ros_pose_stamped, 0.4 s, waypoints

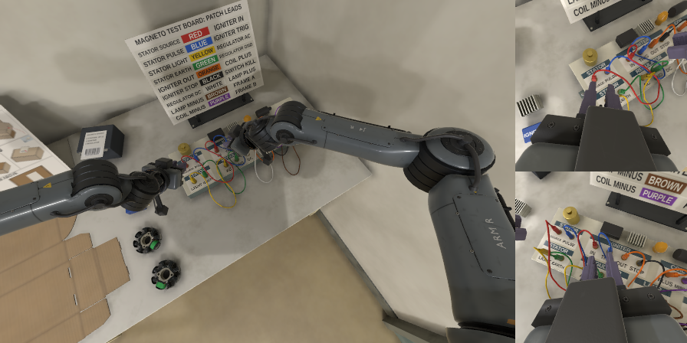R 591 70 139, 39 53 -76, 85 -52 8, 20. L 509 232 140, 64 -10 -76, -22 -97 -6, 20. Base. Head -3 66. Camera 219 -3 735, 40 -2 -92, -5 -100 0
right_pose: {position: {x: 0.5911, y: 0.0699, z: 0.1390}, orientation: {x: -0.811, y: -0.470, z: -0.321, w: 0.139}}
right_gripper: {position: 0.0199}
left_pose: {position: {x: 0.5086, y: 0.2320, z: 0.1398}, orientation: {x: 0.932, y: -0.115, z: 0.344, w: 0.009}}
left_gripper: {position: 0.0200}
base: {forward: 0.0000, left: 0.0000, turn_left: 0.000}
head: {pan: -0.052, tilt: 1.159}

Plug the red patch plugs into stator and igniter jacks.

right_pose: {position: {x: 0.5863, y: 0.0061, z: 0.1824}, orientation: {x: -0.785, y: -0.569, z: -0.236, w: 0.066}}
right_gripper: {position: 0.0599}
left_pose: {position: {x: 0.4824, y: 0.2086, z: 0.1815}, orientation: {x: 0.951, y: -0.200, z: 0.235, w: -0.024}}
left_gripper: {position: 0.0600}
base: {forward: 0.0001, left: 0.0000, turn_left: 0.000}
head: {pan: -0.053, tilt: 1.159}
